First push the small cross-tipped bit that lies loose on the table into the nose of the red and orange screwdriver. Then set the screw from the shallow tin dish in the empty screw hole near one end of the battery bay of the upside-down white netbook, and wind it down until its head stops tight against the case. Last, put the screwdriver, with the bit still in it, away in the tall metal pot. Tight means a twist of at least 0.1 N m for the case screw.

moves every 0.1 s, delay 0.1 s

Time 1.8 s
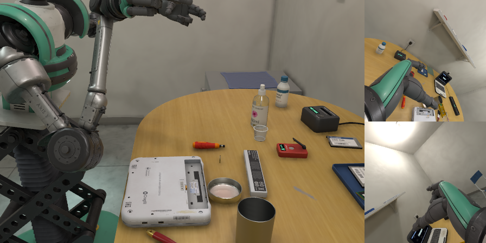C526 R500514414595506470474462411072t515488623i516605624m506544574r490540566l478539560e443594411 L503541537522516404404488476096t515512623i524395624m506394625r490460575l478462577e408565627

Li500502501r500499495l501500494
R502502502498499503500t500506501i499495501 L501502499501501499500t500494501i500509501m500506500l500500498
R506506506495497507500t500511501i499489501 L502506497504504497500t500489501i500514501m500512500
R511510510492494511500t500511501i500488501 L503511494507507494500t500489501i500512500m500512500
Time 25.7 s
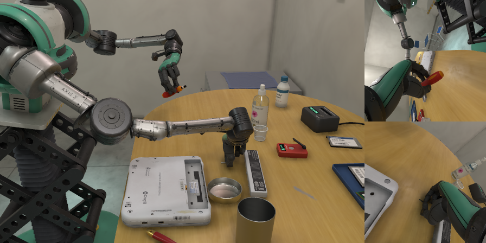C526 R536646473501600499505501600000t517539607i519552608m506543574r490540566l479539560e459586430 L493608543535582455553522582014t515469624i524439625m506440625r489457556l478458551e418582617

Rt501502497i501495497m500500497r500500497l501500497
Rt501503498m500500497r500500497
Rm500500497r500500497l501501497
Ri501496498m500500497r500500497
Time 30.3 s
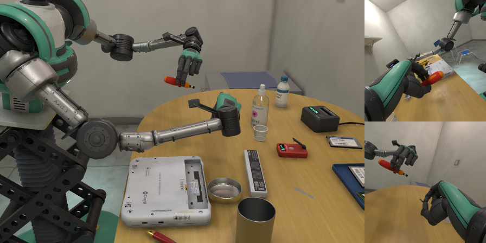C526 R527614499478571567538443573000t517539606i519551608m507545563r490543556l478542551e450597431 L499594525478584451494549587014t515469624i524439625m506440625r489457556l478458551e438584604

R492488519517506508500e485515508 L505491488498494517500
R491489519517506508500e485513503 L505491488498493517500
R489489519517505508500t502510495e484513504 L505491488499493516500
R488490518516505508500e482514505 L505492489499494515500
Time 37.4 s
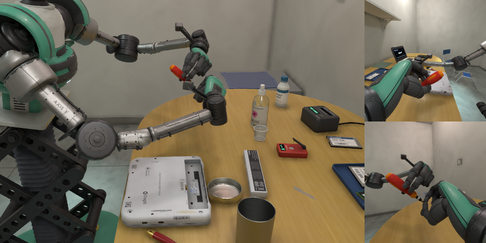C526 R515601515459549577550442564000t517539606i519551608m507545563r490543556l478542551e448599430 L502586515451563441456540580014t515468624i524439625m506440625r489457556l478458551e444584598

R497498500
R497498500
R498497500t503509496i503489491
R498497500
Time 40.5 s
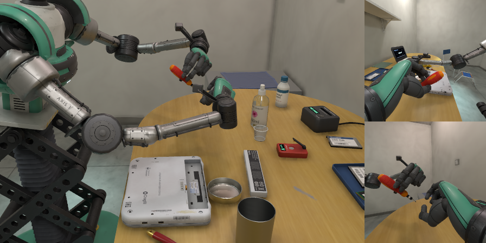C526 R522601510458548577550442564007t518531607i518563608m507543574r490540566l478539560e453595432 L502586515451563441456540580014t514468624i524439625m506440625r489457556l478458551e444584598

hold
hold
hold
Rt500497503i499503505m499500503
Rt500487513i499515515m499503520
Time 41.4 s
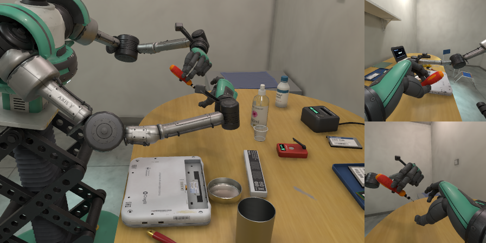C526 R522601509459549577550442564071t517499625i519597626m504574621r490540566l478539560e453594432 L502586515451563441456540580014t514468624i524439625m506440625r489457556l478458551e444584598

Rt498493498i504507499m502521501
Ri502504499
Rm500505500 Lt503483494i498510497
R499499498499501498500t500510501i500490501m500492500 L501500500
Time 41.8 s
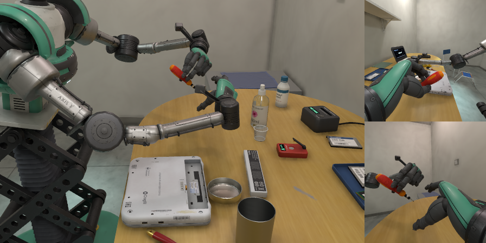C526 R522601509459549577550442564096t515488623i524606624m507605625r490540566l478539560e453594432 L502586515451563441456540580014t514468624i524439625m506440625r489457556l478458551e444584598

R498498494497503496500t500516502i500485501m500488500 L503501501501500501500
R496496488495507494500t500516501i500486501m500488500 L504502501502500501500
R493494483494510492500t500513500i500489500m500489500 L504503501503501501500
R490493479493512490500t500511500i500488500m500488500 L505504502503501501500
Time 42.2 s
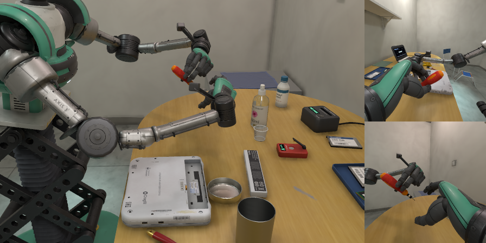C526 R522600506468555577551442563073t515504625i524591626m506593625r490540566l478539560e451596428 L503587515450564442455538581014t515468624i523438625m506440625r489457556l478458551e444583598

R490492478492514489500t500507500i500489500m500488500e474502460 L506504502503500501500
R490491479491515488500t500506500i500495500m500488500e474498460 L507505503504500501500
R488490483490514488500i500495500m500495500 L508506503505501502500
R485488491490514488500t500503500m500496500 L510507504505501502500
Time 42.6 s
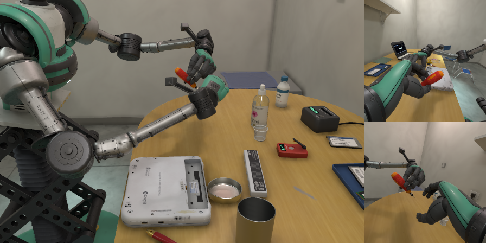C526 R519597496494569572554441560051t515513624i524580626m506579626r490540566l478539560e440597411 L506589516448566446455533583014t515468624i523438625m506440625r489457556l478458551e447582596

R483486500490515488500t500503500 L511507504505500502500
R480484508491515488500m500497500 L511507504505500502500
R477482515491514488500t500509499i500495499m500494499r500501498l501501498e491494488 L511507505506500502500
R477481519491514488500t500501500i500499500m500499500r500501500l501500500e494508504 L511507504506501502500
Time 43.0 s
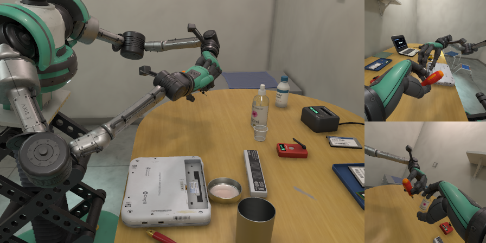C526 R512591496522577560556440557044t515516624i524576626m506576626r490540566l478539560e431592398 L511592518445568451455525585014t515468624i523438625m506440625r489457556l478458551e451579593

R478480521491514488500i500501500m500501500r500500501e497520519 L510507504505501502500
R480480521491515487500m500503500l500500501 L509506503504500502500
R483483521490516487500i500501500 L508506504504500502500
R488489522491515488500 L507504503504500501500
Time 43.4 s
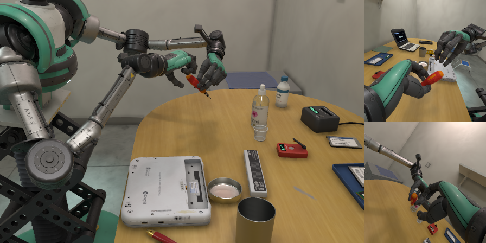C526 R504583505546578542556437554043t515518624i524576625m506576625r490540566l479539560e430599405 L515595520443569456454518587014t515468624i523438625m506440625r489457556l478458551e454576589

R494495524492513489500 L505504502503501501500
R500500524493511491500 L505503502503500501500
R504504521495508493500 L505503501502500501500
R504505514496505495500 L503502501502500501500
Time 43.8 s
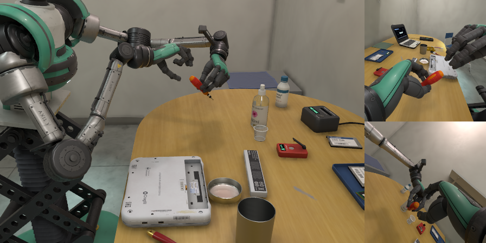C526 R502582515563574524556435551043t515517624i524576625m506576625r490540566l479539560e432608422 L517597521441570460455513588014t515468624i523438625m506440625r489457556l478458551e457574586

R502503506
hold
hold
L500500500
R501502500
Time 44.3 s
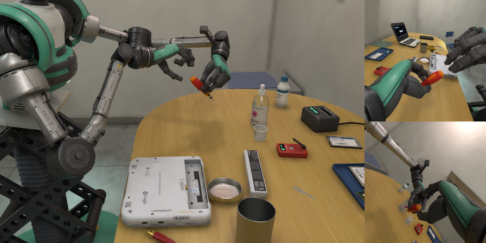C526 R503583517566573520556435551043t515517624i524576625m506576625r490540566l479539560e433609427 L518598521441570461455511588014t515468624i523438625m506440625r489457556l478458551e458574585

R504505500501500501500
R508509501501499502500 L500499500
R511512501
R513514502500499501500
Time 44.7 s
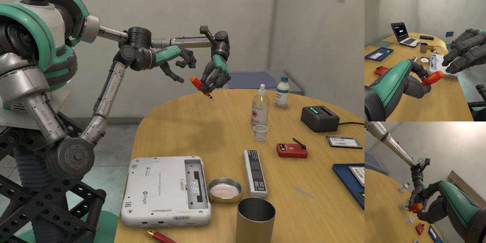C526 R505585517565573521557435551043t515517624i524576625m506576625r490540566l479539560e432609427 L518598522441570461455511588014t515468624i523438625m506440625r489457556l478458551e458574585

R513515503
R510512503501500501500
R507508502 Lt502484495
R504505501500500500500
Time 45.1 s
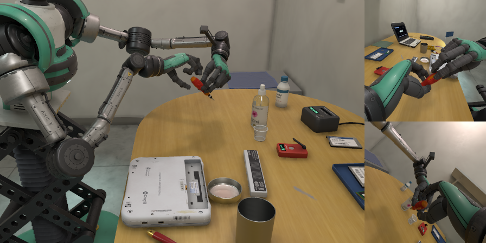C526 R510591518563574522557436551043t515517624i524576625m506576625r490540566l479539560e432609427 L518598522441570461455511588014t515468624i523438625m506440625r489457556l478458551e458574585

R502502501
hold
hold
hold
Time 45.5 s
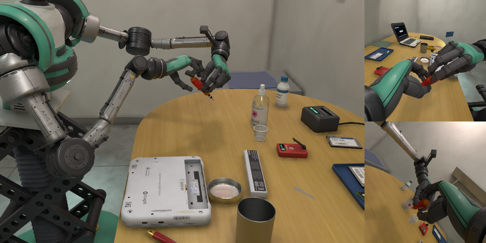C526 R511593519563574522557436551043t515517624i524576625m506576625r490540566l479539560e432610427 L518598522441570461455511588014t515468624i523438625m506440625r489457556l478458551e458574585

hold
R500500500t500503500i500497500m500498500
R501501500t500505500i500495500m500495500
Rt500505500i500495500
Rt500505500i500495500m500495500
Rt500504500i500495500m500495500
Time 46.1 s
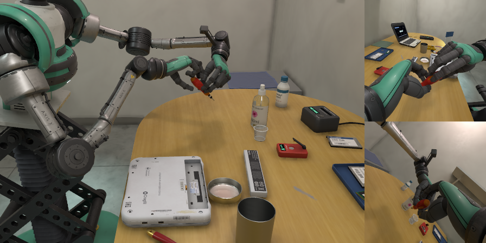C526 R512593519563574522557436551034t515522624i524571625m506572625r490540566l479539560e432610427 L518598522441570461455511588014t515468624i523438625m506440625r489457556l478458551e458574585

Rt500504500i500495500m500495500
Rt500504500i500495500m500495500
R500500500t500504500i500495500m500495500
Rt500504500i500495500m500495500
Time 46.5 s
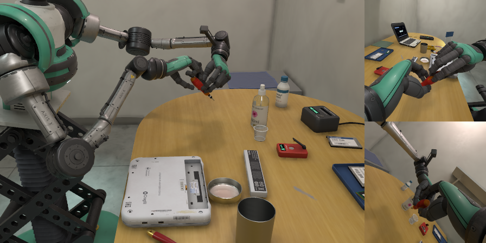C526 R512593519563574522557436551024t515526624i524565625m506566625r490540566l479539560e432610427 L518598522441570461455511588014t515468624i523438625m506440625r489457556l478458551e458574585

Rt499505500i500495500m500495500
Rt500501500i500499500m500499500
Rt500508498i499497499m500497499r500500499l500500499
Rt501516495i499493498m499494497r500500497l500500497
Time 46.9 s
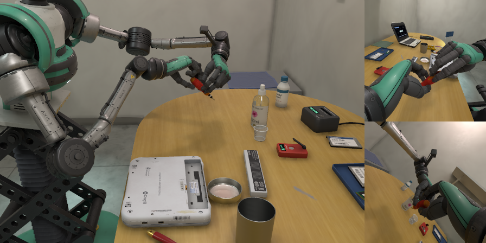C526 R512593519563574522557436551020t515528625i524562626m506563626r490540566l479539560e432610427 L518598521441570461455511588014t515468624i523438625m506440625r489457556l478458551e458574585

Rt502520493i498490496m499491495l501500497
Rm499490496r500500497 Lt501488496i499508497m500504498
Rt501516495i498490497r500500497l501501497 Lt500496499i500503499m500502499
Rt501513497i499492498m500492498 Lt500501500i500499500m500499500
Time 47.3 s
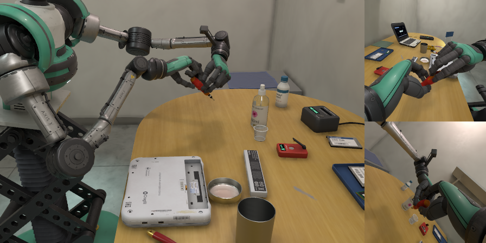C526 R512593519563574522557436551017t516531624i523562625m506563625r490540563l479539557e432610427 L518598521441570461455511588015t515468624i523438625m506439625r489457556l478458551e458574585

Rr500500497 Lt500501500i500499500m500499500
Rr500500497l500500498 Lt500502500i500498500m500498500
Rt501514496l500500498 Lt500502500i500498500m500498500
Rm500493497r500501497l500500498 Lt500506500i500494500m500494500r500501501l500501501
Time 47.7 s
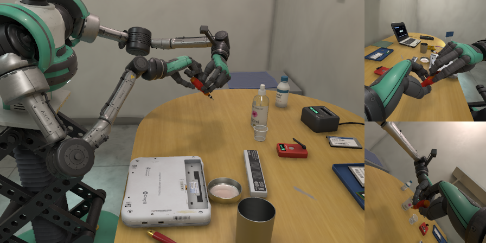C526 R512593519563574522557436551017t515529625i524561625m506562626r490540559l479540554e432610427 L518598522441570461455511588019t514470624i523436625m506438625r489457556l478458551e458574585

Lt500510500i500489500m500489500r500500503l501502504
Rl500501498 Lt501511500i500490500m500488500r500502506l500501503
Lr500501504l501502505
Rr499501499 Lr500502506l500500503
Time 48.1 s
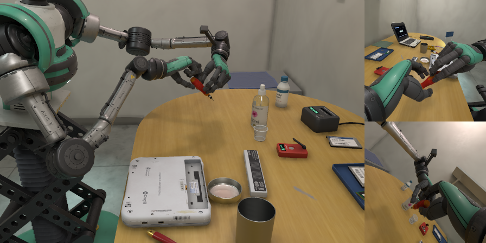C526 R512593519563574522557436551017t515529625i524561625m506562626r490541557l479540552e432610427 L518598522441570461455511588037t514479624i523426625m506428625r490458559l478459554e458574585

Lt500501500r500501505l500500503
Lr500501503l500500502
Rr500502499l500501500 Lr500500502
Ll501500501
Ll501500501
hold
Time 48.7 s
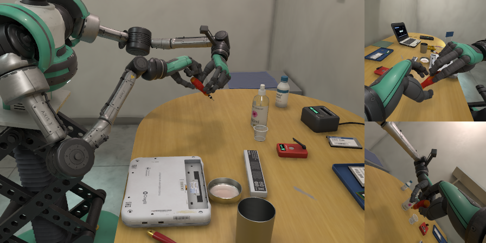C526 R512593519563574522557436551017t515529625i524561625m506562626r490543556l478542551e432610427 L518598522441570461455511588044t515483624i523424625m506424625r490460566l478460558e458574585

L501498501
L503496502l500501501
L506492504
L509489506
L512485508
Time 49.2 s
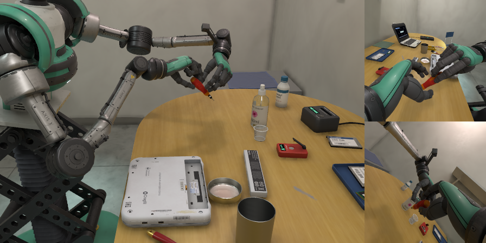C526 R512593519563574522557436551017t515529625i524561625m506562626r490543556l478542551e432610427 L520595523441570461455511588044t515483624i523424625m506424625r490460566l478461559e459572584

L513484509
L509489505
L503496502
L500499500
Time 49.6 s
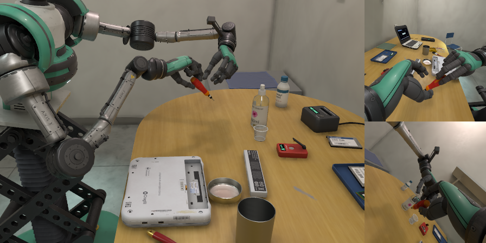C526 R512593519563574522557436551017t515529625i524561625m506562626r490543556l478542551e432610427 L524590526441570460455511588044t515483624i523424625m506424625r490460566l478461559e462567580

hold
hold
hold
R501498492500501503500 L502499504500500499500
R503497483499503506500 L505497507500500498500
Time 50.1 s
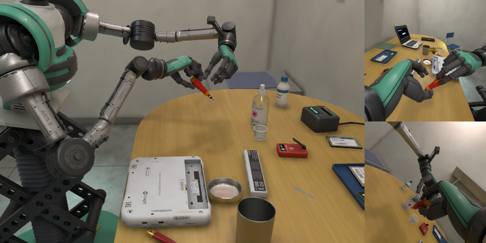C526 R512593519563574522557436551017t515529625i524561625m506562626r490543556l478542551e432610427 L524590526441570461455511588044t515483624i523424625m506424625r490460566l478461559e462567580

R506496473498506509500 L508496505500500496500
R508495465497508512500e510490488 L510496499501499493500
R510494462497508514500e513488488 L511497490502498489500
R512494462497509515500t501516495m500492496e514488491 L512497482503498487500
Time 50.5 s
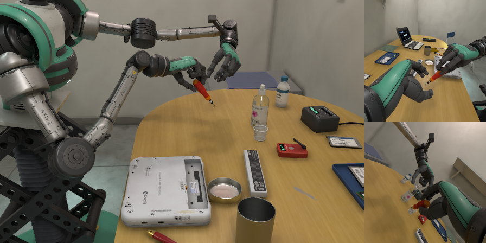C526 R513592510556581517567443549017t515529625i524561625m506562626r490543556l478542551e435607424 L527589528444573460455513588044t515483624i523424625m506424625r490460566l478461559e463564579

R513494464497510515500t501518494i498492497m500491496 L513497477503498486500
R514494466497510515500t501520494i498491497m500490496 L513497473502497485500
R514495468497509516500i498490497 L512498471502497484500
R515495468497509516500 L512498472502497484500e500501500
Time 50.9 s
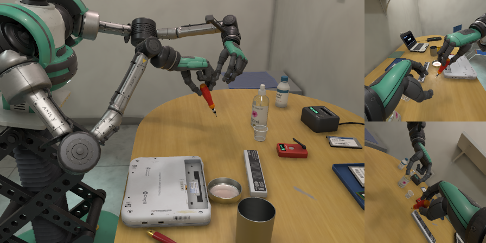C526 R519590492537593506585464539017t515530624i523561625m506562625r490543556l478542551e441602421 L534588518463585462455519587044t515483624i523424625m506424625r490460566l478461559e464564578

R515495468497510515500t501520493m500490495 L512497472502497484500
R515496468497510515500t501517495i499491497m500491496 L512498472502497484500
R515496468497509515500t502519494m499490496 L512498471503498484500
R516495468497509515500t502520493i499490496 L512498472503498484500
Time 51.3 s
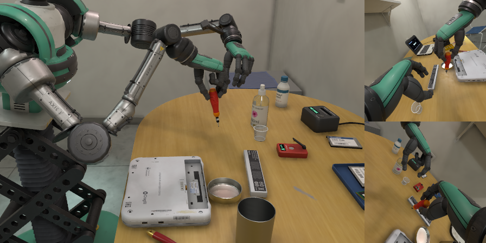C526 R524589478514599499595487527017t515530624i523561626m507562625r490543556l478542551e449595422 L540588506485592464457527586044t515483624i523424625m506424625r490460566l478461559e464565577

R516495467497510515500 L512498472502497484500
R515496467497510515500m500489495 L512499472502497485500
R515496468497509515500 L511499471502497485500
R516496468497509515500 L511499471502497484500
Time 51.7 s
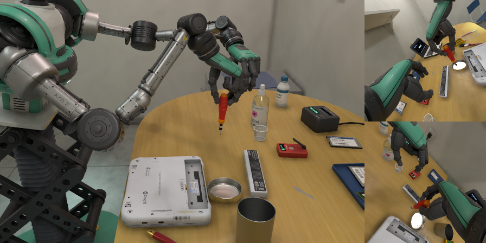C526 R529587465494600495599507515016t516531624i524560625m506563625r490543556l478542551e456587423 L546588495505594467461532586044t515483624i523424625m506424625r490460566l478461559e465566572

R516496467497510515500 L510500472502497484500
R516496467496510515500 L509499472503498484500
R516496468496509514500 L507500472503498484500e502498490
R515497468497509514500 L506500473502497484500
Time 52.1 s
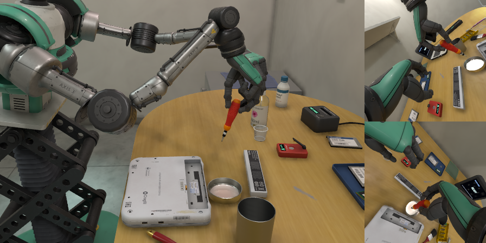C526 R536586449467594494594533499016t516530624i525560625m506562625r490543556l478542551e463576424 L552588482530591472466538586044t515483624i523424625m506424625r490460566l478461559e466566567

R514498469497509514500 L503501475502497486500
R513497471497508513500 L501502478502498488500
R511498477498506510500 L500501483501499490500
R508498484499505506500 L500501488501499493500
